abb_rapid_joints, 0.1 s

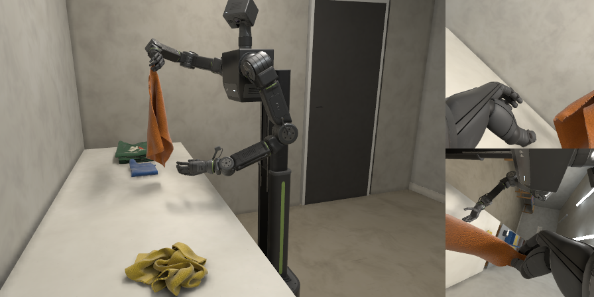R joints 107 60 -91 107 147 -55 -119, 484 -109 1390, 57 58 -58, -71 71 0, 0, tips 18 39 102, 17 53 106, 5 49 105, -11 44 102, -23 46 92. L joints -28 5 -4 96 137 -27 -49, 384 106 979, 48 -88 -4, -88 -48 0, 52, tips 12 -7 105, 18 -72 106, 3 -72 105, -10 -73 102, -23 -75 92. Torso joints 934. Base. Camera 588 1440 1372, -27 -93 -24, -96 28 -2
T_ROB_R: MoveAbsJ [107.0,60.5,-91.4,106.5,147.4,-54.6,-118.9], vmax, fine, tool0;
T_ROB_R: g_MoveTo 0.0;
T_ROB_R: Set_thumb [17.9,39.1,101.9];
T_ROB_R: Set_index [16.8,52.6,105.6];
T_ROB_R: Set_middle [5.4,49.2,105.5];
T_ROB_R: Set_ring [-10.8,43.9,102.1];
T_ROB_R: Set_little [-23.5,45.6,91.7];
T_ROB_L: MoveAbsJ [-27.7,5.4,-4.3,96.3,137.2,-27.2,-49.4], vmax, fine, tool0;
T_ROB_L: g_MoveTo 52.4;
T_ROB_L: Set_thumb [12.3,-7.0,104.6];
T_ROB_L: Set_index [17.9,-72.1,105.6];
T_ROB_L: Set_middle [3.3,-71.9,105.1];
T_ROB_L: Set_ring [-10.4,-72.6,101.8];
T_ROB_L: Set_little [-23.4,-74.6,91.6];
Set_torso [934.1];
Set_base [0.0,0.0,0.0];

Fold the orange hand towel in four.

T_ROB_R: MoveAbsJ [107.1,60.3,-91.4,106.7,147.3,-54.3,-118.7], vmax, fine, tool0;
T_ROB_R: Set_thumb [18.6,69.4,80.8];
T_ROB_R: Set_index [16.7,28.8,94.6];
T_ROB_R: Set_middle [4.5,36.7,99.0];
T_ROB_R: Set_ring [-10.8,43.8,102.0];
T_ROB_R: Set_little [-23.4,45.5,91.7];
T_ROB_L: g_MoveTo 52.7;
T_ROB_L: Set_thumb [12.4,-7.5,104.6];
T_ROB_L: Set_index [17.9,-71.5,105.6];
T_ROB_L: Set_middle [3.3,-72.1,105.1];
T_ROB_L: Set_ring [-10.4,-72.8,101.8];
T_ROB_L: Set_little [-23.3,-74.6,91.6];
Set_base [0.1,0.2,0.0];
